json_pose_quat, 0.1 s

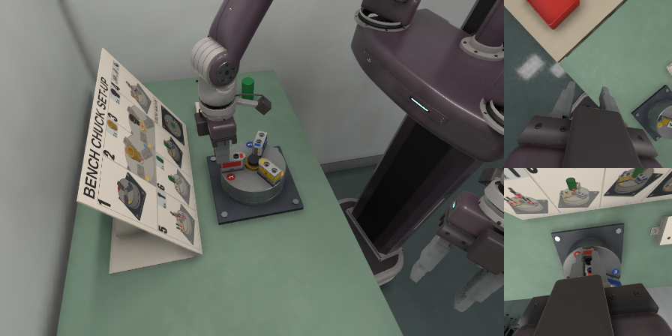R 515 -60 130, 0 1 -100, -10 -100 0, 16. L 337 348 229, 31 17 -94, 49 -87 1, 48. Base. Camera 633 372 624, -26 -58 -77, -93 37 4
{"right": {"position": [0.515, -0.060, 0.130], "rotation": [0.003, -0.999, 0.048, 0.002], "gripper": 0.016}, "left": {"position": [0.337, 0.348, 0.229], "rotation": [0.043, -0.952, -0.251, -0.172], "gripper": 0.048}, "base": [0.000, 0.000, 0.000]}

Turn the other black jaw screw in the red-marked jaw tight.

{"right": {"position": [0.515, -0.056, 0.129], "rotation": [0.004, -0.977, -0.212, -0.001]}}
